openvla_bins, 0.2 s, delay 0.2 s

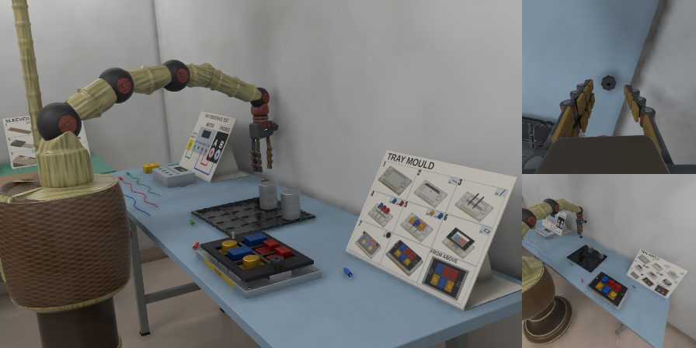R 10 -35 2289, 6 97 22, 72 -20 67, 54. Base. Camera 1376, -7 -97 -23

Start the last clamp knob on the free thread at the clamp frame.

128 139 130 128 126 128 105 128 128 128
